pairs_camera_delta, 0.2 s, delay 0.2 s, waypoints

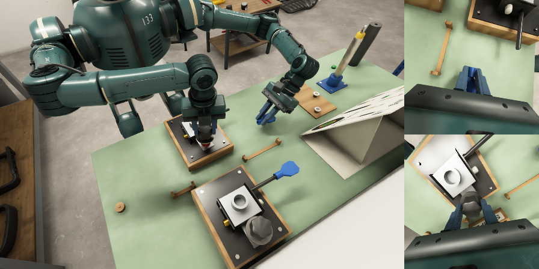R 8 -12 612, 5 59 81, 100 -9 0, 41. L 211 -53 719, -46 72 52, -47 -69 55, 17. Base. Camera 606, -5 -60 -80

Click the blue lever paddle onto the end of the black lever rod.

R: position x=+0 y=+1 z=+1 rotation rx=+2.1 ry=+30.2 rz=+40.7 grip=-10 | L: position x=-74 y=-46 z=+22 rotation rx=-0.2 ry=-0.1 rz=+0.4 grip=-8 | base forward=+0 left=+0 turn_left=+0.0
